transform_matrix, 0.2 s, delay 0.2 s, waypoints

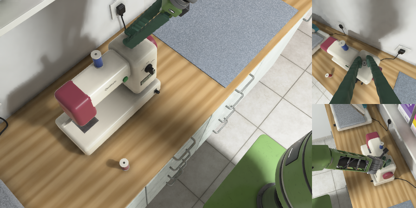R 811 129 319, 48 37 -80, 61 -79 0, 19. Camera 347 529 1055, 29 -34 -90, -73 -68 1
matrix: 0.630 0.613 0.477 0.811 0.491 -0.790 0.368 0.129 0.602 0.002 -0.798 0.319; gripper: 0.019

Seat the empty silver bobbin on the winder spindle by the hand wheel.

matrix: 0.629 0.613 0.478 0.811 0.491 -0.790 0.367 0.129 0.603 0.003 -0.798 0.309; gripper: 0.001
